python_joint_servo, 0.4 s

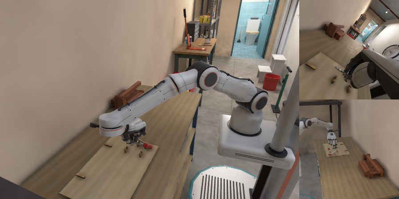R joints -41 55 59 -78 127 93, 603 287 82, -1 -19 -98, -6 -98 19, 3, tips 22 54 176, 34 79 178, 10 79 177, -14 59 81, -31 59 73. Torso joints 460. Base. Camera 257 953 710, 30 -83 -47, -94 -33 -3
arm.servo_j([-0.720, 0.956, 1.023, -1.364, 2.224, 1.619])
arm.gripper.move(0.003)
arm.move_thumb(0.022, 0.054, 0.176)
arm.move_index(0.034, 0.079, 0.178)
arm.move_middle(0.010, 0.079, 0.177)
arm.move_ring(-0.014, 0.059, 0.081)
arm.move_little(-0.031, 0.059, 0.073)
torso.move(0.460)
base.move(0.000, 0.000, 0.000)

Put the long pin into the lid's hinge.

arm.servo_j([-0.570, 0.711, 1.352, -1.174, 1.890, 1.739])
arm.gripper.move(0.000)
arm.move_thumb(0.026, 0.089, 0.161)
arm.move_index(0.030, 0.061, 0.171)
arm.move_middle(0.008, 0.064, 0.169)
arm.move_ring(-0.015, 0.060, 0.079)
arm.move_little(-0.030, 0.059, 0.072)
